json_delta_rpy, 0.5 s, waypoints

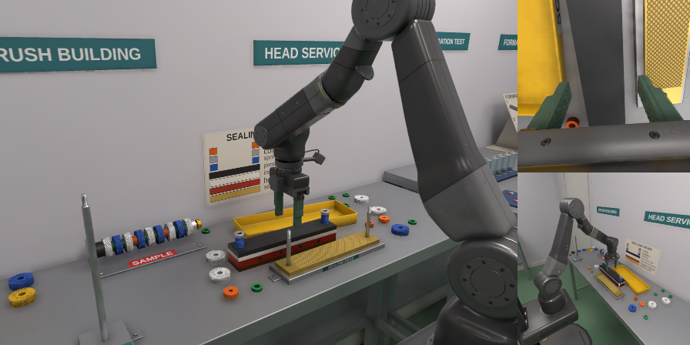R 546 35 879, 0 0 -100, -100 4 0, 72. Base. Camera -174 582 1283, 80 -51 -30, -54 -84 0

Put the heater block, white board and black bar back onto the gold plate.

{"arm": {"position": {"x": 2.5, "y": 6.0, "z": -74.1}, "rotation": {"roll": 0.0, "pitch": -0.1, "yaw": -0.1}}}
